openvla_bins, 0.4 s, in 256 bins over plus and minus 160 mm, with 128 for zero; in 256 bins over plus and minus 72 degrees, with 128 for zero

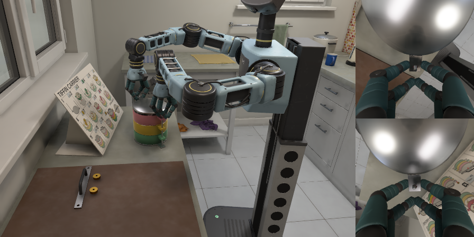R -182 -103 1271, -3 90 44, -83 23 -51, 16, tips 19 -16 130, 19 16 130, -19 5 127, -19 -6 127. L -54 -18 1112, -2 90 44, 79 -25 56, 17, tips 19 17 131, 19 -16 130, -19 -5 129, -19 6 129. Base. Camera 636, 2 -90 -44

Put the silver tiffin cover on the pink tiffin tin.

127 125 127 128 128 128 1 128 128 128 128 128 128 128 128 128 128 128 128 128 127 128 128 128 128 4 128 128 128 128 128 128 128 128 128 128 128 128 128 128 128
